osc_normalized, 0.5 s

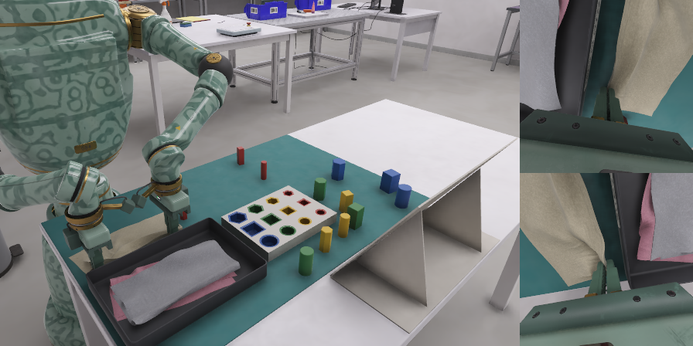R 498 -126 772, -1 0 -100, 100 0 -1, 4. L 495 60 771, -1 0 -100, -100 0 1, 2. Base. Camera 1205 -292 1367, -65 58 -49, 66 75 1

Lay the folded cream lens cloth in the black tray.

[-0.002, -0.046, 0.267, 0.004, -0.090, -0.001, 1.00, 0.012, -0.038, 0.267, 0.002, -0.102, -0.001, 0.95, 0.000, 0.000, 0.000]
